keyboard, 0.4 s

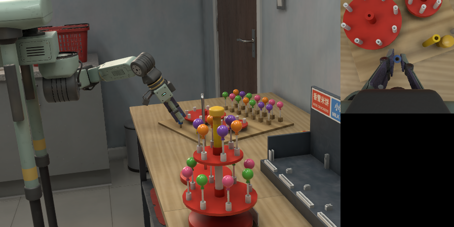R 6 488 1626, 50 86 9, 18 0 -98, 16. Base. Camera 544, -2 28 96, 100 6 0

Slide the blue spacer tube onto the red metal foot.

> d6 r69 s48 e3 x7
